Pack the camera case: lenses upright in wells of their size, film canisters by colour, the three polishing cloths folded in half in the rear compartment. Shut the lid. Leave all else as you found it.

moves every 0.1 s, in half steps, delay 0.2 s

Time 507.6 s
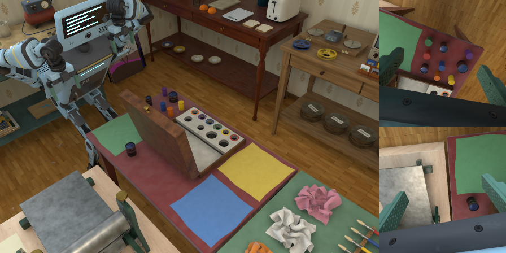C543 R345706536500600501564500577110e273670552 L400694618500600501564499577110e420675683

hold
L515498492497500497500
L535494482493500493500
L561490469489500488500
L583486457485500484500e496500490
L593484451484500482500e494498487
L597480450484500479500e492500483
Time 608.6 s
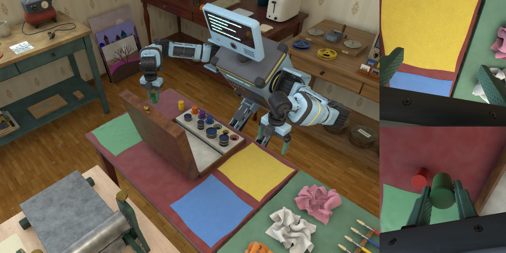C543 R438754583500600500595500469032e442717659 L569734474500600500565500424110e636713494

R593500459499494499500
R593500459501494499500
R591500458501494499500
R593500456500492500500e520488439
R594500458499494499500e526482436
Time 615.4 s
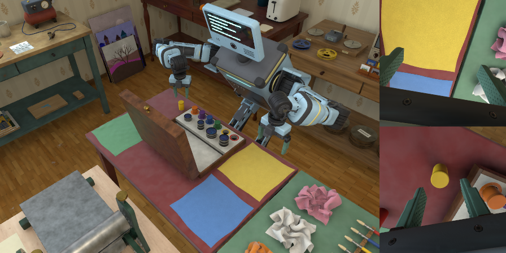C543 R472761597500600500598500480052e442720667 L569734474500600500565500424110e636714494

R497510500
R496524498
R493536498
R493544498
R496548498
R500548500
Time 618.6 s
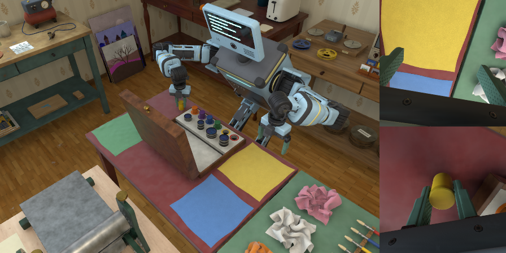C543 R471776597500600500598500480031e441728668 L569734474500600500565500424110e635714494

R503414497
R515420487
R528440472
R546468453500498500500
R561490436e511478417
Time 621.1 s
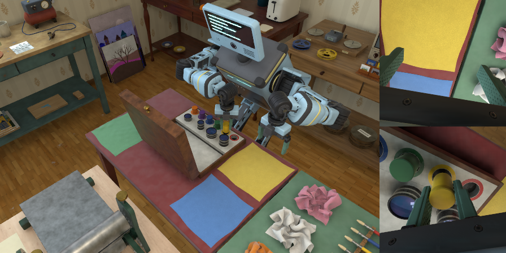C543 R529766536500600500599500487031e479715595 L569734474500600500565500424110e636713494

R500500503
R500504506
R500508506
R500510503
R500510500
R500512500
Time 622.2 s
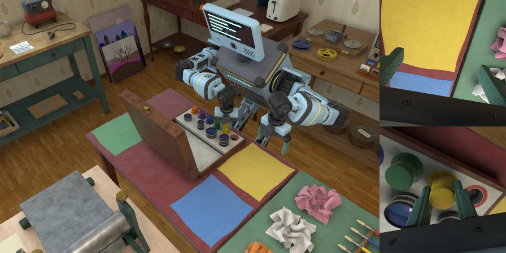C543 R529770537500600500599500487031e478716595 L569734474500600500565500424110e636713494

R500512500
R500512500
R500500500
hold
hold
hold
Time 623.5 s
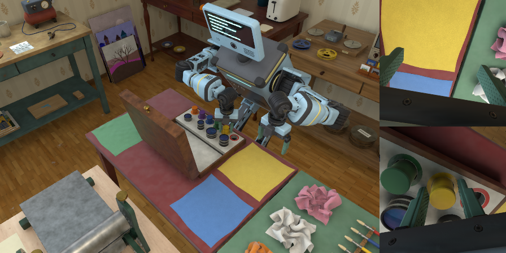C543 R529772537500600500599500487043e478717595 L569734474500600500565500424110e636713494

hold
R500476500
R499450501500500500509
R490436507
R475436512500502500500
R449456524500504500500
R425482536500506500500e444490548
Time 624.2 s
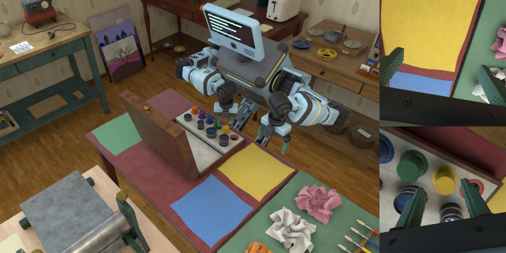C543 R528761538500600500599500486052e478713596 L569734474500600500565500424110e636713494

R409498542500506500500e436496558
R407500544500506500500e435504565
R410500544501506501500e442508564
R409500545501506501500e446506568
R409502545500506500500e451504568
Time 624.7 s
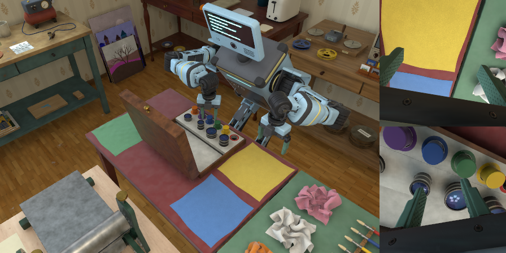C543 R506757548500600499598499481052e463711610 L569734474500600500565500424110e636713494

R409498542500506500500
R409500542500506500500
R412502542501506501500
R409500542501508501500
R409498542500508500500
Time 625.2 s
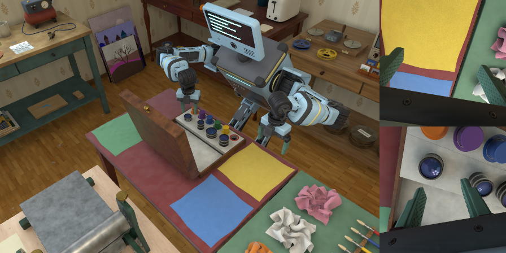C543 R481757560500600499597500475052e450713628 L569734474500600500565500424110e636713495

R409498545500506500500e480502564
R409500545501506501500
R409500542500506500500
R409502542500506500500
R409500542500506500500
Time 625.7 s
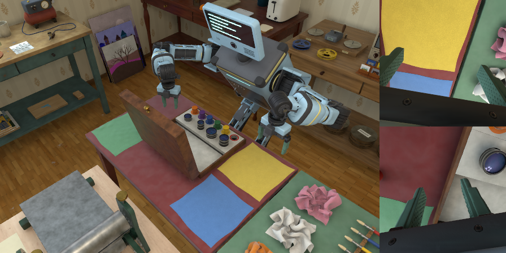C543 R459757571500600500595500470052e444715646 L569734474500600500565500424110e636713495

R410500544501506501500
R410504544501506501500e497504535
R415510540500506500500e498500534
R433514531e497508524
R457514521e498508513
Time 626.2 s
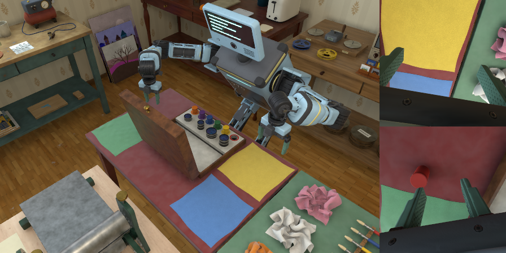C543 R431758584500600500593500464052e442718658 L569734474500600500565500424110e636713494

R477510510
hold
R500502500
hold
hold
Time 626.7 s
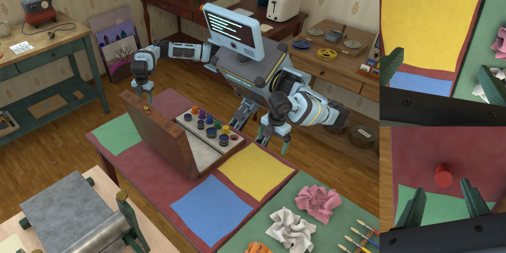C543 R423760587500600500593500463052e442719661 L569734474500600500565500424110e636713494

hold
R501510499
R502524496
R500536497
R500544497
R500548497
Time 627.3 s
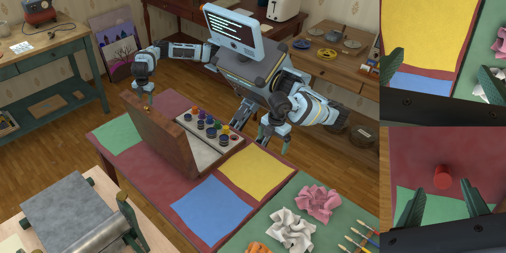C543 R423763587500600500593500463052e441721661 L569734474500600500565500424110e636713494

R500546497
R500536500
R500524500
R500512500
hold
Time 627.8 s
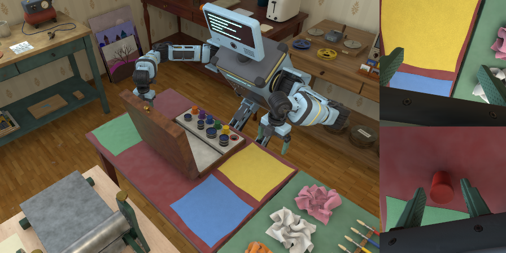C543 R423775586500600500593500463052e441726662 L569734474500600500565500424110e636713494

R500500500
R500500500499500501496
hold
R500500500500500500496
hold
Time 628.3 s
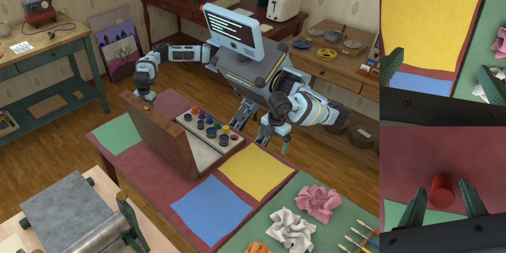C543 R423776587500600499593500463048e441727662 L569734474500600500565500424110e636713494

R500500500500500500496
hold
R500500500500500500496
hold
R500500500500500500496
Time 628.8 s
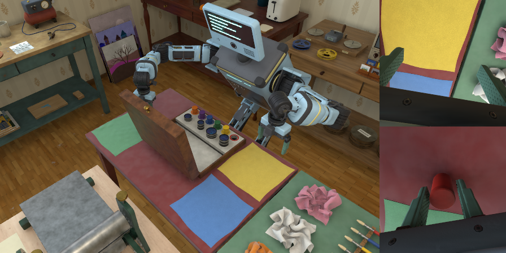C543 R423776587500600499593500463036e441727662 L569734474500600500565500424110e636713494

hold
R500500500500500500496
hold
R500500500500500500496
hold
hold
R500500500500500500505
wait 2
R500476500
R500450500e502476496
R504428499e503466494
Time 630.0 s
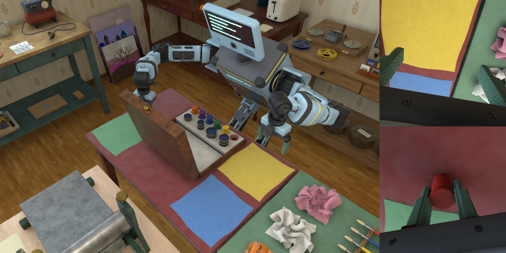C543 R423776587500600499593500463031e441727662 L569734474500600500565500424110e636713494

R511422498e503464489
R530430497500498500500e505468493
R553452495500494500500
R577474492501492499500
R590488489501492499500
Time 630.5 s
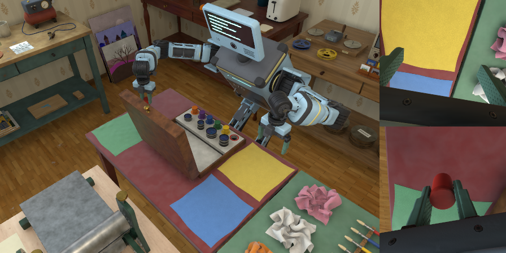C543 R426759586500600499593500463031e442719661 L569734474500600500565500424110e636713494

R597496488501492499500
R598496489500492500500e504486486
R598496489500490500500
R595496489501490499500
R597498488500492497500
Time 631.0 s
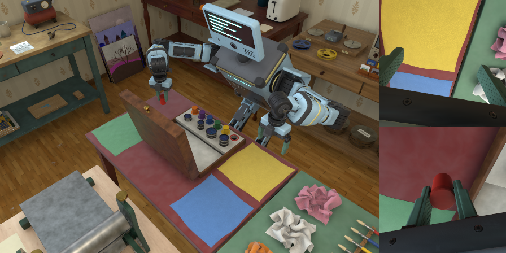C543 R450755583499600500596501471031e442716659 L569734474500600500565500424110e636713494

R598496489499492499500
R598496489500492500500
R598496489501492499500e515478448
R598496489501492499500
R595496489500492500500
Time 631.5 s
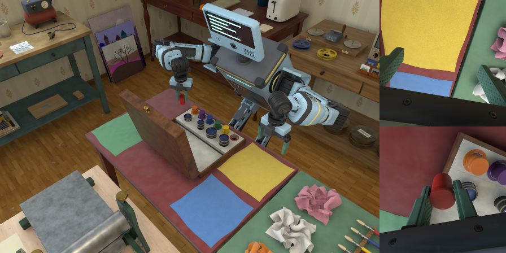C543 R477754581499600500598501479031e444713649 L569734474500600500565500424110e635713494

R597496488499490499500
R593496489500492497500
R574496492501494499500
R551498494500494500500
R527498497
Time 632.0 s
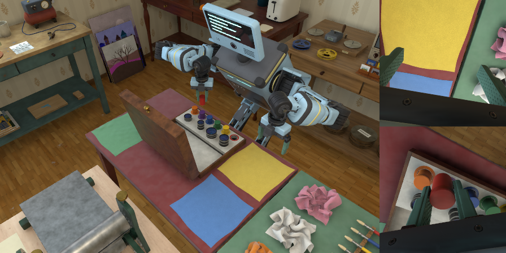C543 R501753578500600500599500486031e450708633 L569734474500600500565500424110e636713494

Re504490499
hold
hold
hold
B501503500
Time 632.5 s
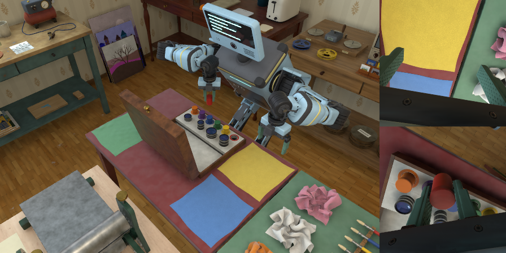C543 R510752577500600500599500489031e453705629 L569734474500600500565500424110e636713494

B502507500
B503512499
B504517499
B505522499
B506526499
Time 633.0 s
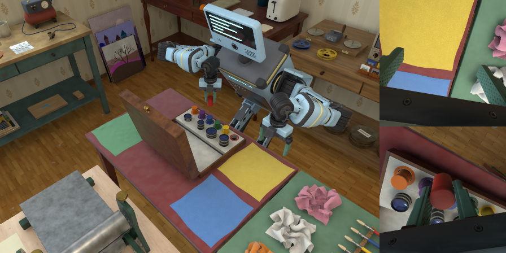C543 R511752575500600500599500489031e454705626 L570734471500600500565500424110e637713492

B506529499
B507531499
B508534499
B508535498
B508536498
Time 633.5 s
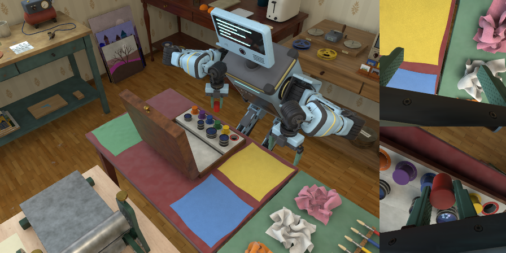C543 R520752560500600500599500489031e462705614 L578734457500600500564500424110e644713479

B509536498
B509536499
B508535499
B507533499
R501500501 B507531498
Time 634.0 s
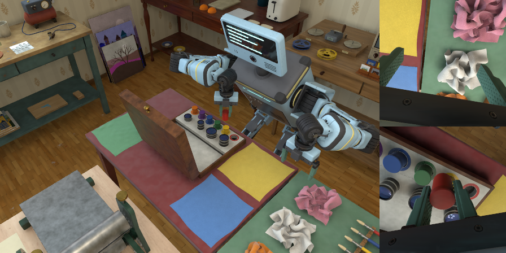C543 R529752543500600500599500488031e472705597 L588734439500600500564500423110e653713461

B507528498
B506524499
B504519500
B503515499
B502510499
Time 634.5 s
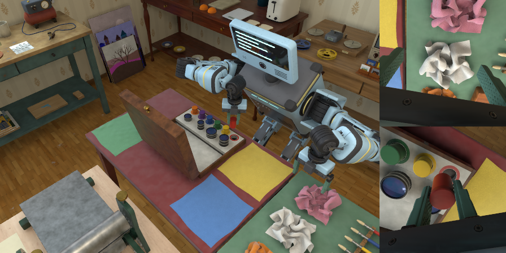C543 R537753530500600500599500487031e480705583 L595734425500600500564500423110e661713446

B502506500
hold
hold
hold
hold
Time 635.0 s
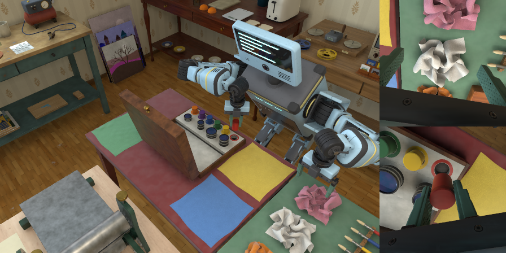C543 R539752526500600500599500487031e483705579 L597734422500600500564500423110e663713442

hold
R500514500
R499530499
R499546499
R497554497
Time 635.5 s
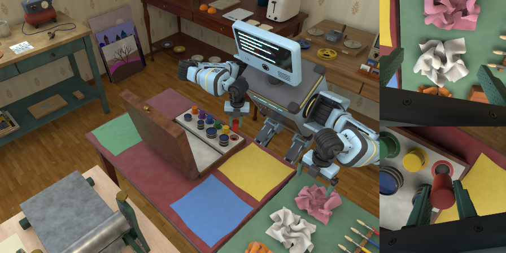C543 R539755527500600500599500487031e483706579 L597734422500600500564500423110e663713442

R499546499
R500532500
R500516500
hold
hold
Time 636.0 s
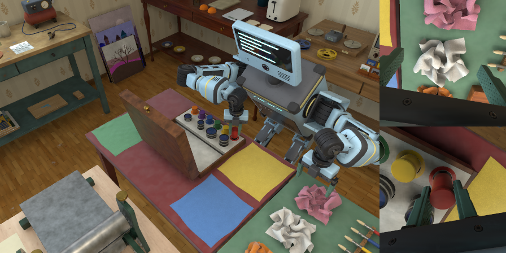C543 R539766526500600500599500487031e481713578 L597734422500600500564500423110e663713442

hold
R500502500
R499504499
R499508499
R500510500
R501512501
R500512500
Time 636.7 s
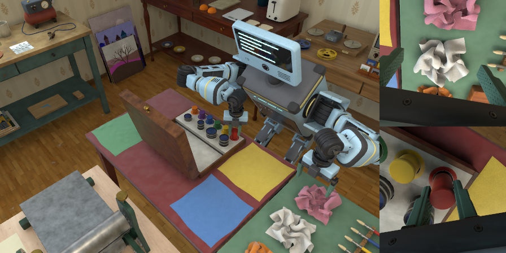C543 R539767526500600500599500487031e481713578 L597734422500600500564500423110e663713442

R500496500
hold
hold
hold
hold
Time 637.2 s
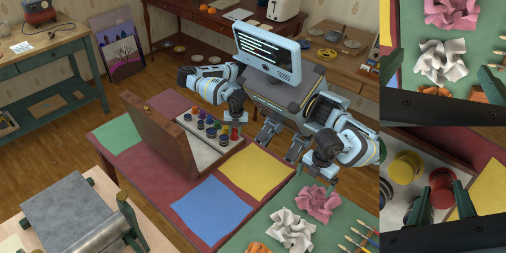C543 R539767526500600500599500487031e481714578 L597734422500600500564500423110e663713442

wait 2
R501500501
R500502503
R500506503
R500510500
R500512500
R500510500
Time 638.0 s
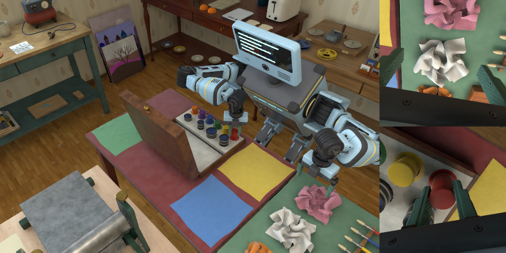C543 R539768526500600500599500487031e481714578 L597734422500600500564500423110e663713442

R500510500
R499510499
R500512500
R500512500
R500500500
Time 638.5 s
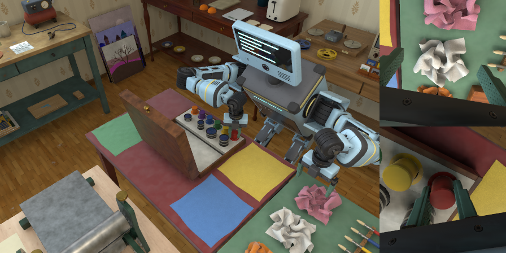C543 R539771526500600500599500487031e480716577 L597734422500600500564500423110e663713442

hold
hold
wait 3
R500500500500500500512
hold
hold
